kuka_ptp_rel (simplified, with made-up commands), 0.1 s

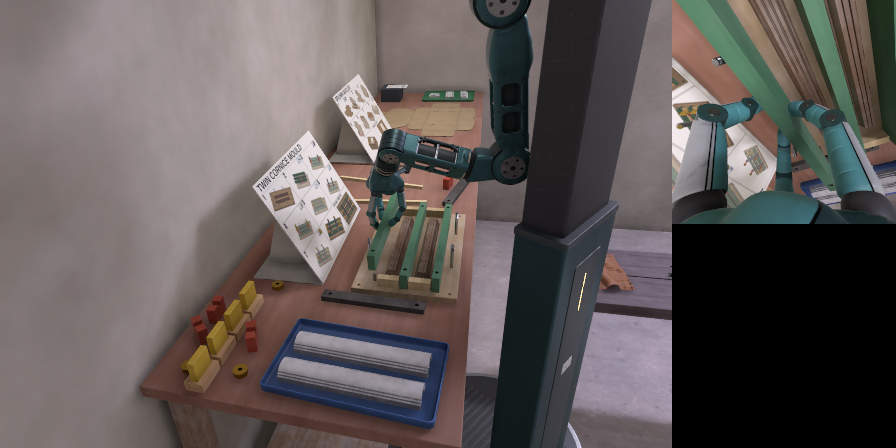R joints -40 -14 121 -37 -89 -118, 305 101 94, 0 0 -100, -89 46 0, 35, tips 0 -32 153, 12 7 154, -26 15 153. Torso joints 829. Base. Camera -483 917 701, 68 -56 -47, -66 -75 -8

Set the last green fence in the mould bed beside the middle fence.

PTP_REL {A1 -0.03, A2 -0.04, A3 -0.82, A4 -0.10, A5 0.66, A6 0.40}
GRIP(19.2)
